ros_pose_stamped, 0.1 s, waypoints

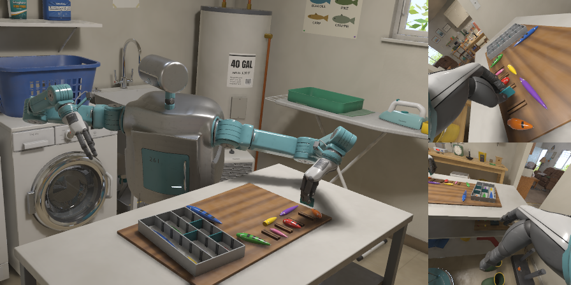R 438 -171 151, -24 41 -88, 87 50 0, 96, tips 15 -12 123, 21 106 124, 4 106 125. L 395 564 82, 2 -11 -99, -88 47 -7, 0, tips 15 -39 124, 24 -52 125, 6 -52 125. Base. Camera 1762 556 674, -93 -21 -31, -25 97 7
right_pose: {position: {x: 0.4384, y: -0.1712, z: 0.1513}, orientation: {x: -0.486, y: -0.840, z: -0.120, w: 0.211}}
right_gripper: {position: 0.0960}
right_thumb: {thumb_x: 0.0150, thumb_y: -0.0120, thumb_z: 0.1231}
right_index: {index_x: 0.0212, index_y: 0.1056, index_z: 0.1243}
right_middle: {middle_x: 0.0040, middle_y: 0.1063, middle_z: 0.1253}
left_pose: {position: {x: 0.3949, y: 0.5638, z: 0.0815}, orientation: {x: 0.514, y: -0.856, z: 0.052, w: 0.017}}
left_gripper: {position: 0.0000}
left_thumb: {thumb_x: 0.0148, thumb_y: -0.0395, thumb_z: 0.1236}
left_index: {index_x: 0.0243, index_y: -0.0516, index_z: 0.1252}
left_middle: {middle_x: 0.0059, middle_y: -0.0520, middle_z: 0.1249}
base: {forward: 0.0000, left: 0.0000, turn_left: 0.000}

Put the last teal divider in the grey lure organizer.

right_pose: {position: {x: 0.4378, y: -0.1706, z: 0.1511}, orientation: {x: -0.487, y: -0.838, z: -0.120, w: 0.215}}
left_pose: {position: {x: 0.4338, y: 0.5324, z: 0.0915}, orientation: {x: 0.576, y: -0.815, z: 0.053, w: 0.013}}
left_thumb: {thumb_x: 0.0168, thumb_y: -0.0501, thumb_z: 0.1198}
left_index: {index_x: 0.0223, index_y: -0.0464, index_z: 0.1223}
left_middle: {middle_x: 0.0055, middle_y: -0.0461, middle_z: 0.1219}
base: {forward: 0.0000, left: -0.0001, turn_left: 0.000}
